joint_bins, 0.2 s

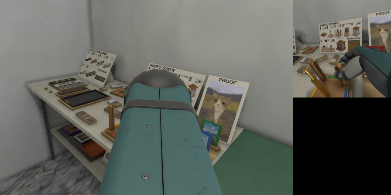R joints 78 75 46 2 64, 277 -829 144, 64 -40 -66, -55 -83 -3, 27, tips 15 25 125, 22 67 126, 4 67 125. Torso joints 745. Base. Camera 89 -80 535, 21 -90 -39, -97 -25 5

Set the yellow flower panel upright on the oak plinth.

128 128 128 128 128 90 128 129 128 128 127 128 128 128 128 128 128 128 128
